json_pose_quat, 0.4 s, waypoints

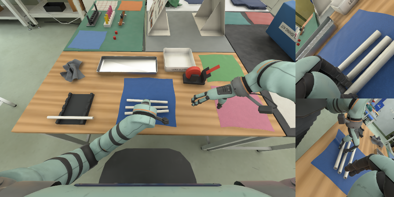R 339 -238 952, 0 0 -100, 17 98 0, 81, tips 13 -10 103, 18 89 104, 3 90 105. L 360 2 841, -1 0 -100, -100 -4 1, 9, tips 13 -27 104, 17 -49 106, 3 -50 105. Base. Head 0 52. Camera 133 -2 1348, 51 0 -86, 0 -100 0
{"right": {"position": [0.339, -0.238, 0.952], "rotation": [0.000, 0.087, 0.996, 0.000], "gripper": 0.081, "thumb": [0.013, -0.010, 0.103], "index": [0.018, 0.089, 0.104], "middle": [0.003, 0.090, 0.105]}, "left": {"position": [0.360, 0.002, 0.841], "rotation": [0.000, 0.721, -0.693, -0.003], "gripper": 0.009, "thumb": [0.013, -0.027, 0.104], "index": [0.017, -0.049, 0.106], "middle": [0.003, -0.050, 0.105]}, "base": [0.000, 0.000, 0.000], "head": [-0.001, 0.900]}

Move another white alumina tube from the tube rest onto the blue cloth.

{"left": {"position": [0.360, 0.003, 0.834], "rotation": [0.001, 0.721, -0.693, -0.004], "gripper": 0.000, "thumb": [0.016, -0.042, 0.099], "index": [0.017, -0.037, 0.101], "middle": [0.003, -0.047, 0.104]}}
